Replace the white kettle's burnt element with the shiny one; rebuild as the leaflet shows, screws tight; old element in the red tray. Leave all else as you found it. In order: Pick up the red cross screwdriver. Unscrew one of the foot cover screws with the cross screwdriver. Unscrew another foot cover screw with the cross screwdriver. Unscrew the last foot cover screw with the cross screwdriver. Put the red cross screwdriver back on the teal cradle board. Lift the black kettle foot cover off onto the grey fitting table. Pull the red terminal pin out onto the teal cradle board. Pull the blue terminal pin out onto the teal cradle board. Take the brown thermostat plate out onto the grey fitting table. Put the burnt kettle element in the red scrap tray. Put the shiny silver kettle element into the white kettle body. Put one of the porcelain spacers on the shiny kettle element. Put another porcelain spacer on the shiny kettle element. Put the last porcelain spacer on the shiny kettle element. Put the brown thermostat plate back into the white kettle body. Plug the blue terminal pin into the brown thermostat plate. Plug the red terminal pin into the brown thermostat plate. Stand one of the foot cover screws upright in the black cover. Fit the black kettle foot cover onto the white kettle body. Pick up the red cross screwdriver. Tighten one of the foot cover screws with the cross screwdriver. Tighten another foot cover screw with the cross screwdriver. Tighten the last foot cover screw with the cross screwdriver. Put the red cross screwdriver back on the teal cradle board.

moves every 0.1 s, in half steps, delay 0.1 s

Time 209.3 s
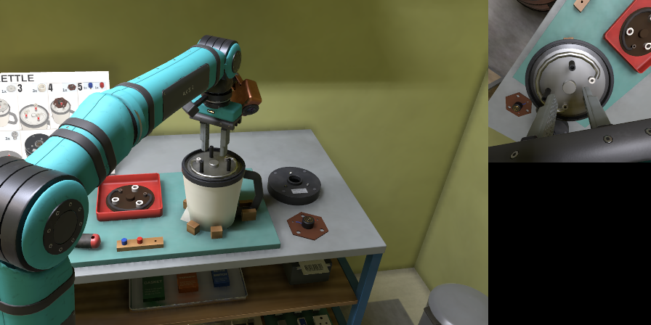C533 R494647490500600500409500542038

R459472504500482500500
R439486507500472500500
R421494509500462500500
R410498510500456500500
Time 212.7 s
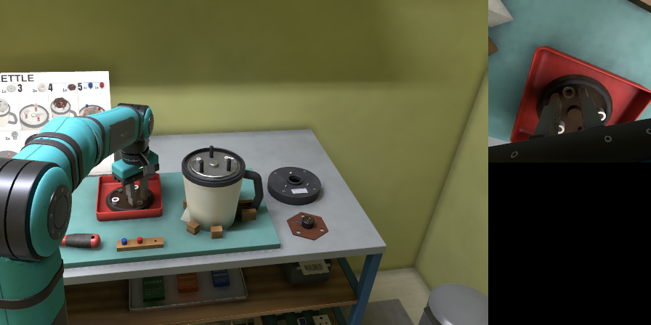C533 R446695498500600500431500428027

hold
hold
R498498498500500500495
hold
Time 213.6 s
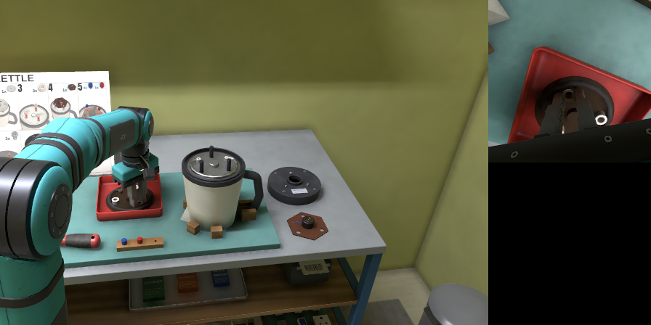C533 R446695497500600500431500428018

R500484496
R500468496
R504444496
R511424495500498500500
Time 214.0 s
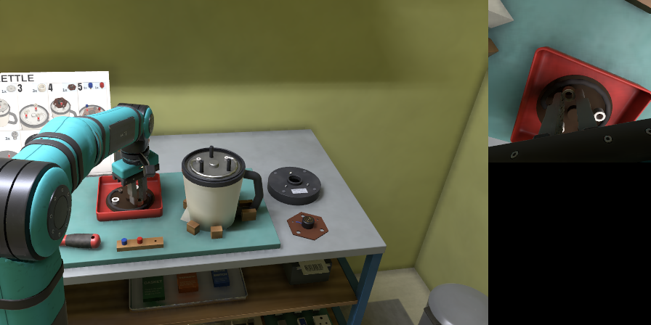C533 R446692497500600500431500428018

R525402493500494500500
R537388490500490500500
R547378489500486500500
R554374488500486500500
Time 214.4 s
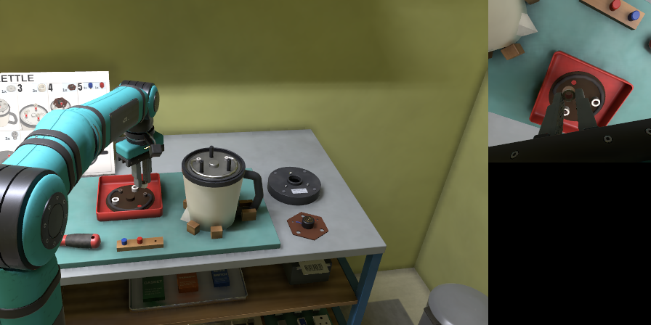C533 R450676496500600500434500425018

R556374488500484500500
R558374486500484498500
R562378485500484498500
R570384483500484498500
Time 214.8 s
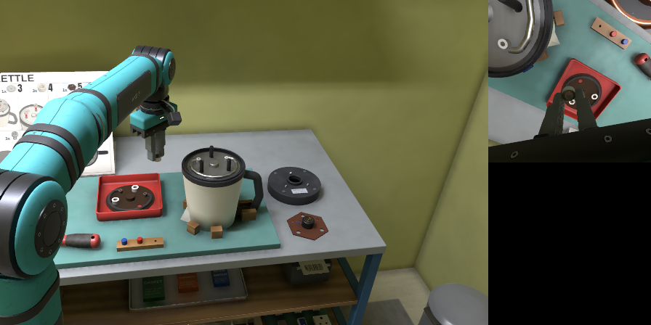C533 R460654495500600500441500419018

R587402481500484500500
R603422479498484500500
R619448475498484500500
R626470473498484498500
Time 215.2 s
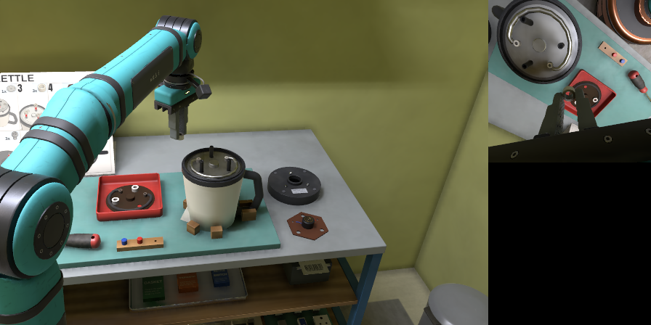C533 R478637491499600500450500413018

R624486473500486498500
R611496476500488498500
R589506479500490498500
R562514485500492498500
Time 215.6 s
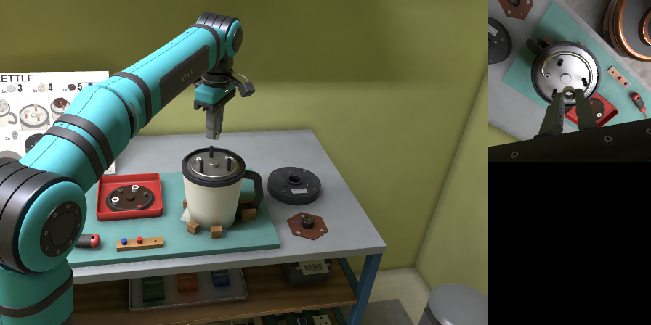C533 R498636487499600500457500410018

R535518492
R517518496
R504512496
R500506496
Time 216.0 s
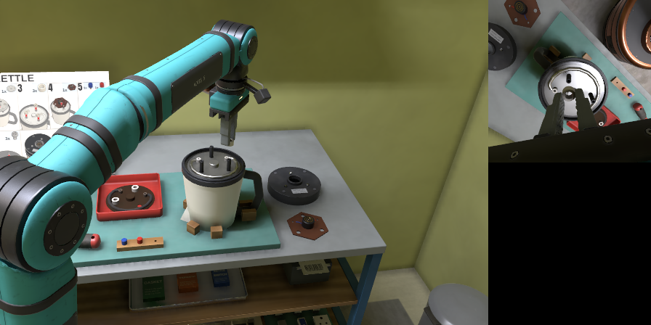C533 R502639487500600500459500409018

hold
hold
hold
R500506498
R500518498
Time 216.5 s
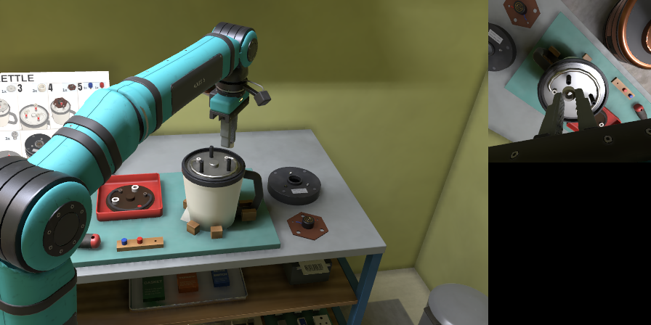C533 R502640487500600500459500409018

R500532498
R500542496
R500538496
R500528496
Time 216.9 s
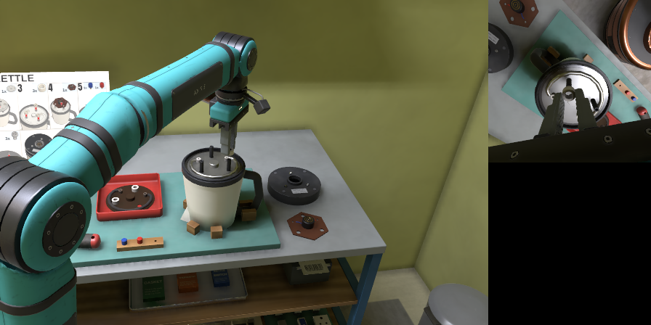C533 R503647487500600500459500409018

R498522498
R498522498
R498530498
R500536498
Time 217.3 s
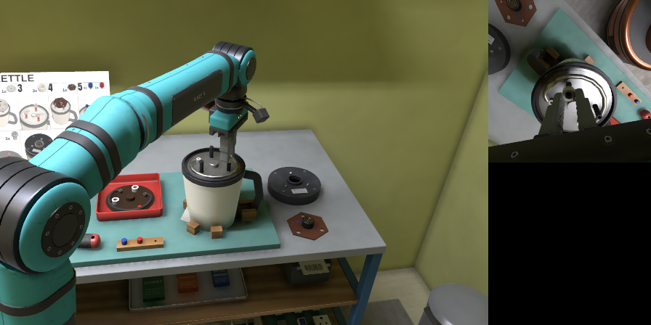C533 R502651487500600500459500409018

R500532496
R500522496
R500512496
hold
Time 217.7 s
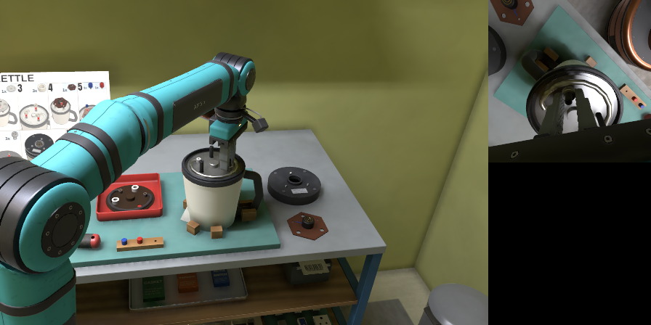C533 R503656487500600500459500409018

hold
hold
R498498498500500500510
R498498498500500500509
hold
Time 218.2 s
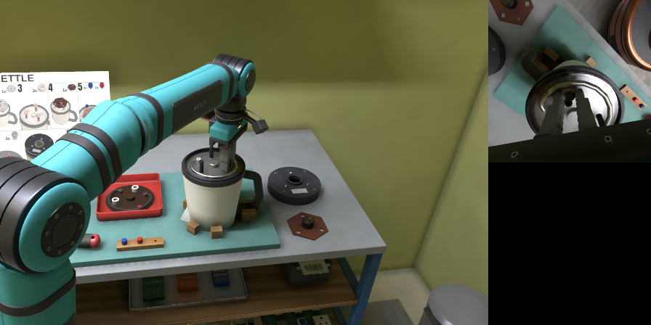C533 R503657487500600500459500409027

hold
R500494498
R500484498
R500468498
R498448496
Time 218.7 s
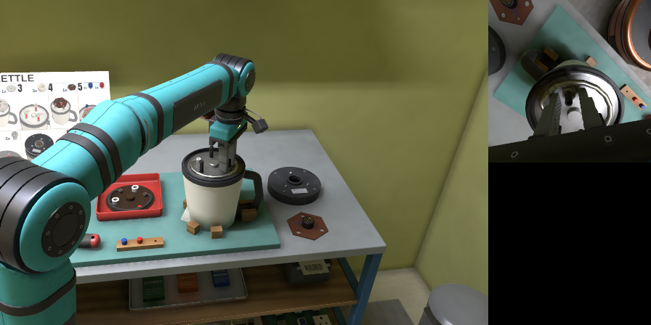C533 R503656487500600500459500409027

R492432497500504500500
R480434500500514500500
R461448504500526500500
R437468509500542500500
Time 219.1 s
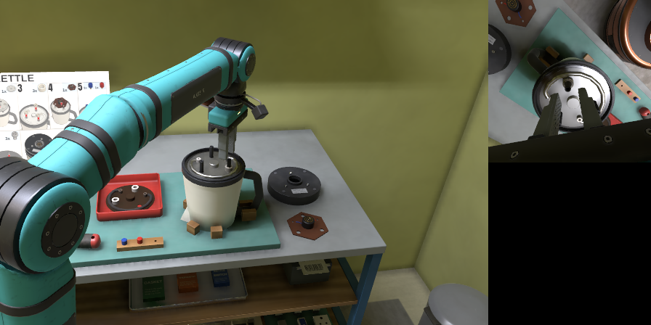C533 R501646487500600500457500410027

R414484513500558500500
R398494517500570500500
R387498518500576500500
R383500517502578500500
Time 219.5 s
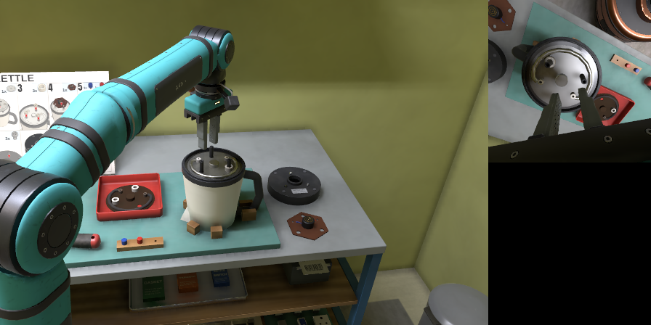C533 R486643490501600500427500431027

R385502518502580500500
R390508516502580502500
R396518517502582502500
R402530515500582502500
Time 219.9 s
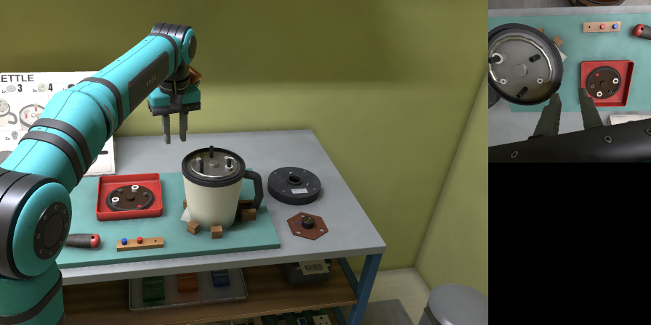C533 R469644493501600500406501467027

R408542514500582500500
R414554513500580500500
R420564511502580500500
R428578510502580502500
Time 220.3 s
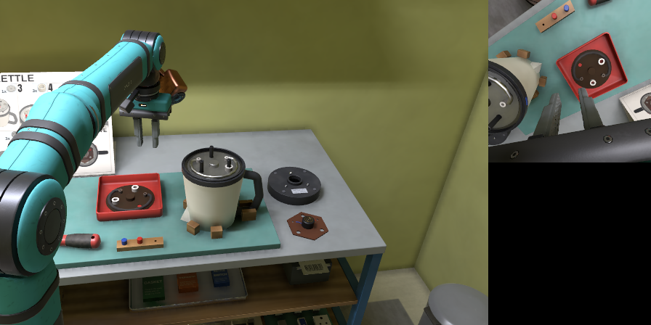C533 R451652496501600500402501521027

R435588509502580502500
R441596508500580500500
R443598508500580500500
R447596506500576500500
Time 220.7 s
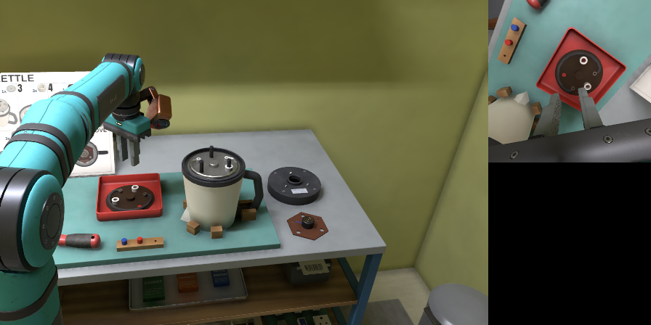C533 R441666498500600500420500559027

R453590505502566500500
R466578502502548500500
R478566502500530500500
R490548499500516502500
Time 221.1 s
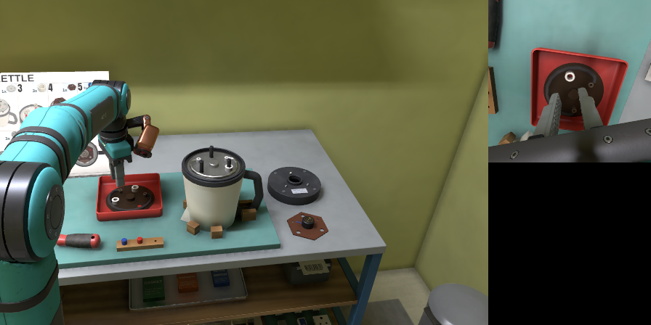C533 R432682500501600500450500586027

R496532500
R498516498
hold
hold
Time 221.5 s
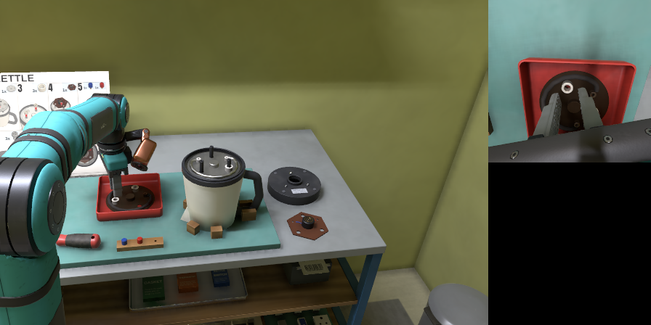C533 R431689500500600500456500590027

hold
R500502496
R501510494
R501520494
R501526494
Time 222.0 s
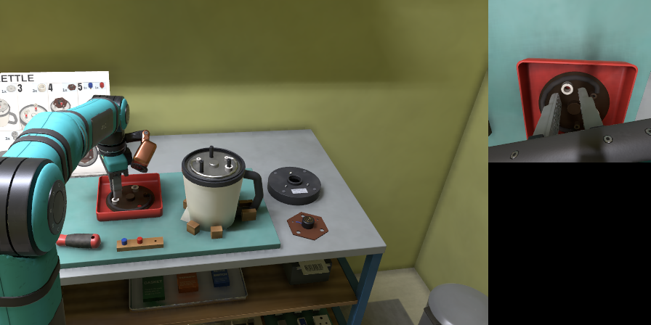C533 R431690500500600500456500590027

R500524496
R500518496
hold
hold
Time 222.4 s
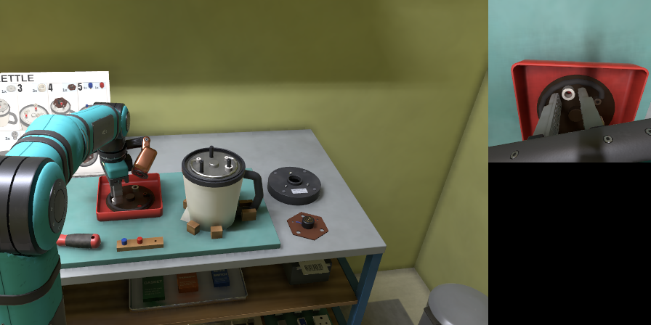C533 R431695499500600500456500590027

R500498498
R500498498500500498495
hold
R500498498500500500495
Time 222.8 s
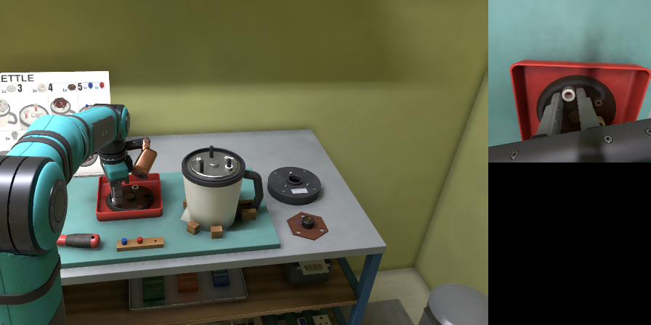C533 R432695499500600500456500590022

hold
R500498498500500500495
hold
R498490498
R498478498
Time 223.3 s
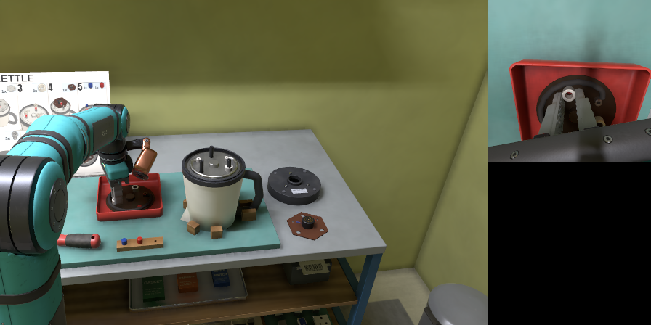C533 R432695499500600500456500590018

R500456496
R504434496
R513410493502496500500
R523392490500490500500
